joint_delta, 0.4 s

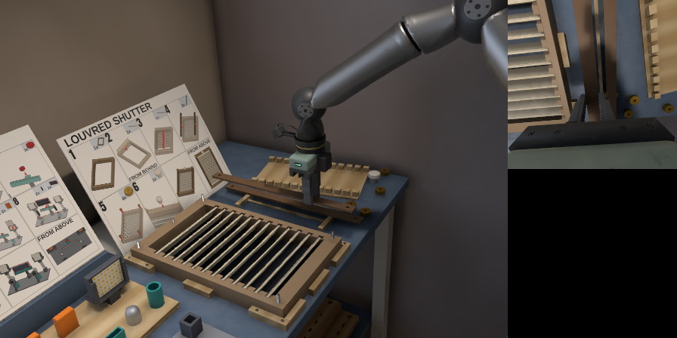R joints 33 42 39 94 -32 55 18, 590 -58 881, -1 0 -100, -1 -100 0, 23. Torso joints 474. Base. Camera 118 817 1459, 52 -72 -45, -83 -55 -8

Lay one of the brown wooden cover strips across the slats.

R500500500501500499500477 B500560500
